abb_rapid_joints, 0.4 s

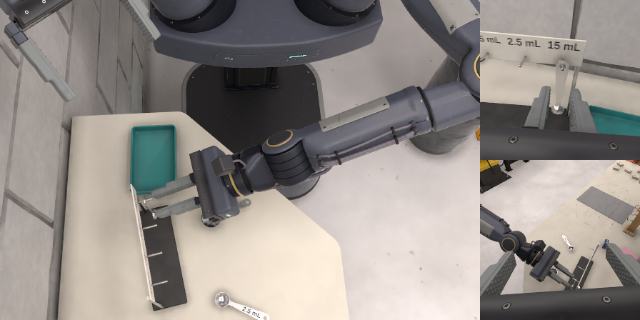R joints 22 -19 12 107 32 56 107, 410 -217 414, 64 51 -58, 67 -73 10, 110. L joints 13 79 52 95 -38 2 131, 487 -202 100, 18 -92 -34, -98 -19 0, 23. Torso joints 542. Camera 724 -87 901, -36 2 -93, 5 100 0
T_ROB_R: MoveAbsJ [22.2,-18.9,11.9,107.5,32.5,55.6,107.0], vmax, fine, tool0;
T_ROB_R: g_MoveTo 110.0;
T_ROB_L: MoveAbsJ [13.2,79.4,52.2,95.2,-38.1,1.8,131.4], vmax, fine, tool0;
T_ROB_L: g_MoveTo 23.0;
Set_torso [542.1];

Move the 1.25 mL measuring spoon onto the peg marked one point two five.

T_ROB_L: MoveAbsJ [10.3,80.8,51.6,92.1,-37.3,2.1,131.3], vmax, fine, tool0;
T_ROB_L: g_MoveTo 20.0;
